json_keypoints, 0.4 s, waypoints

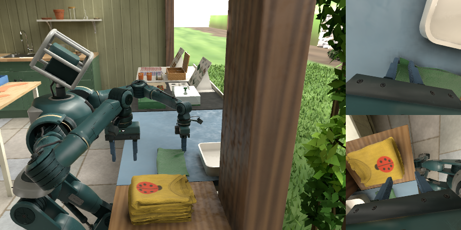R 306 -305 1002, 0 0 -100, -100 -1 0, 60. L 560 120 823, 0 -3 -100, -1 -100 3, 28. Base. Camera 403 -1181 1454, 7 94 -33, 100 -8 -1
{"right": {"points": [306.4, -305.2, 1121.9, 346.1, -304.4, 1001.9, 266.6, -304.9, 1001.9]}, "left": {"points": [559.9, 124.3, 943.4, 559.3, 96.3, 824.3, 559.8, 144.0, 822.7]}, "base": [0.0, 0.0, 0.000]}

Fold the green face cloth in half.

{"right": {"points": [306.3, -305.3, 1121.7, 346.0, -304.5, 1001.7, 266.5, -305.0, 1001.7]}, "left": {"points": [559.8, 124.1, 931.4, 559.4, 98.7, 812.2, 559.9, 141.3, 810.8]}, "base": [0.0, -0.3, 0.000]}
